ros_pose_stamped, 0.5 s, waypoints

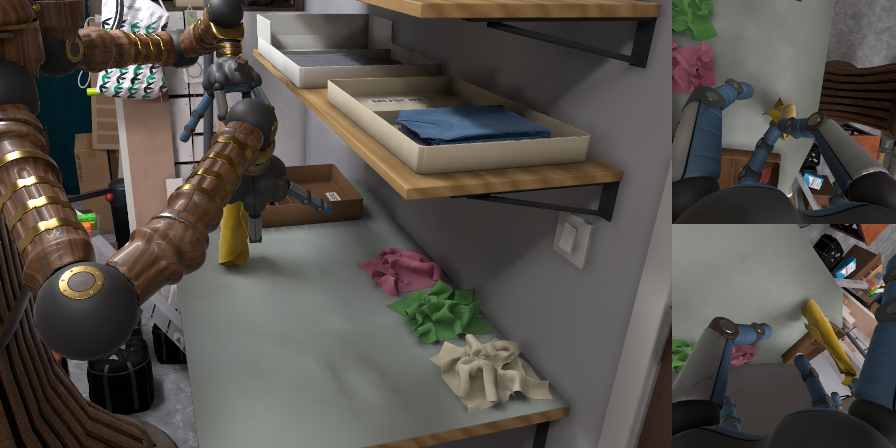R 480 -135 1056, 5 57 -82, 5 82 57, 54, tips 0 -37 179, 146 0 157, 0 37 179, -146 0 158. L 472 122 1142, 4 -34 -94, -58 -77 26, 0, tips 0 0 172, 69 -2 183, 1 -18 176, -146 0 158. Camera 379 -1275 1552, 21 89 -41, 98 -22 3
right_pose: {position: {x: 0.4800, y: -0.1352, z: 1.0565}, orientation: {x: 0.030, y: 0.953, z: 0.301, w: 0.015}}
right_gripper: {position: 0.0541}
right_thumb: {thumb_x: 0.0000, thumb_y: -0.0369, thumb_z: 0.1789}
right_index: {index_x: 0.1457, index_y: -0.0002, index_z: 0.1575}
right_middle: {middle_x: -0.0004, middle_y: 0.0368, middle_z: 0.1790}
right_ring: {ring_x: -0.1457, ring_y: 0.0000, ring_z: 0.1579}
left_pose: {position: {x: 0.4724, y: 0.1223, z: 1.1423}, orientation: {x: 0.939, y: -0.295, z: 0.073, w: 0.160}}
left_gripper: {position: 0.0000}
left_thumb: {thumb_x: 0.0000, thumb_y: -0.0001, thumb_z: 0.1715}
left_index: {index_x: 0.0694, index_y: -0.0015, index_z: 0.1832}
left_middle: {middle_x: 0.0006, middle_y: -0.0181, middle_z: 0.1761}
left_ring: {ring_x: -0.1456, ring_y: -0.0001, ring_z: 0.1578}

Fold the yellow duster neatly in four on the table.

right_pose: {position: {x: 0.4874, y: -0.1352, z: 1.0160}, orientation: {x: 0.189, y: 0.921, z: 0.337, w: -0.046}}
right_gripper: {position: 0.0535}
right_thumb: {thumb_x: 0.0000, thumb_y: -0.0374, thumb_z: 0.1788}
right_index: {index_x: 0.1456, index_y: -0.0002, index_z: 0.1573}
right_middle: {middle_x: -0.0003, middle_y: 0.0364, middle_z: 0.1789}
right_ring: {ring_x: -0.1460, ring_y: 0.0000, ring_z: 0.1577}
left_pose: {position: {x: 0.4778, y: 0.1198, z: 1.1521}, orientation: {x: 0.936, y: -0.297, z: 0.086, w: 0.169}}
left_thumb: {thumb_x: 0.0000, thumb_y: -0.0104, thumb_z: 0.1642}
left_index: {index_x: 0.0690, index_y: -0.0016, index_z: 0.1832}
left_middle: {middle_x: -0.0001, middle_y: -0.0055, middle_z: 0.1695}
left_ring: {ring_x: -0.1456, ring_y: -0.0001, ring_z: 0.1577}
